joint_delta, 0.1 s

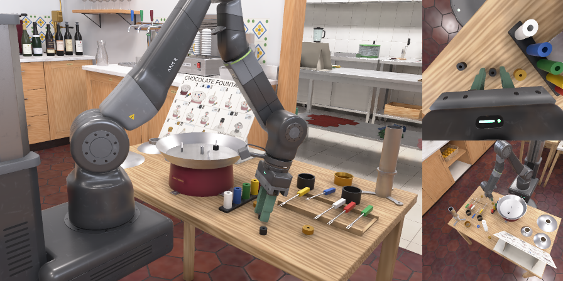R joints 28 44 101 3 46 7, 369 -231 776, -16 12 -98, 60 80 0, 32. Torso joints 399. Base. Camera -366 -697 1219, 72 63 -29, 67 -75 3

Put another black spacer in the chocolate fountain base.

R501500499500501499468 B500500500
